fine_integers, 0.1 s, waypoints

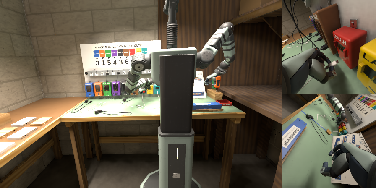R 333 -380 173, 0 0 -100, 42 91 0, 14, tips 14 21 90, 14 58 91, 5 37 62, -9 33 55. L 573 221 56, 48 0 -88, -1 -100 0, 4, tips 15 -26 91, 15 -47 92, 5 -38 53, -8 -37 47. Base. Camera -905 160 447, 97 5 -25, 4 -100 -5
33308,-37987,17297,-6760,-30658,35,1410,1403,2073,9031,1420,5814,9130,513,3672,6216,-872,3346,5537,57336,22119,5557,30395,-71,7818,375,1508,-2632,9102,1534,-4742,9183,534,-3793,5279,-838,-3676,4683,0,0,0

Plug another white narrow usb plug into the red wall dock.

33318,-38054,17266,-6808,-30646,38,1355,1410,2007,9066,1428,5764,9135,514,3677,6227,-874,3366,5449,57636,22058,5599,30571,-144,7847,94,1584,-3841,8501,1835,-3549,8385,532,-3798,5273,-836,-3673,4690,11,-65,-2
